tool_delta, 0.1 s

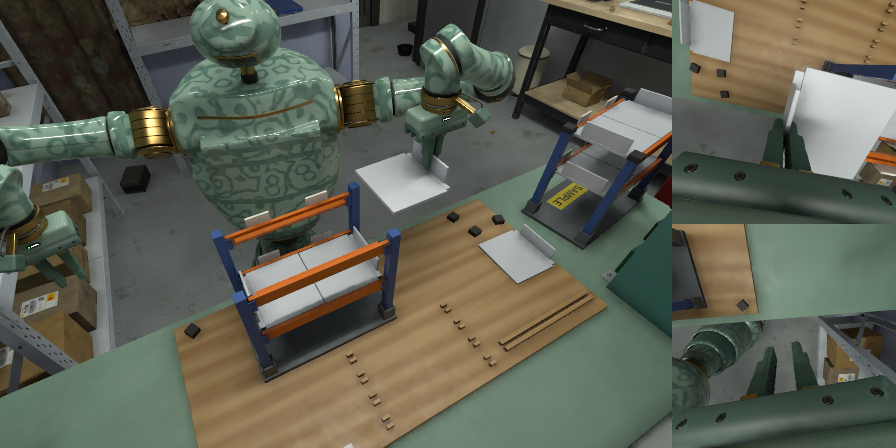R -514 517 396, 0 100 0, -81 0 -58, 21. L 172 447 611, 0 100 0, -89 0 -45, 5. Base. Camera 813, -3 71 70, 100 5 0

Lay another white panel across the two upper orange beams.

R500500500500500500500 L505545463500500501495 B500500500
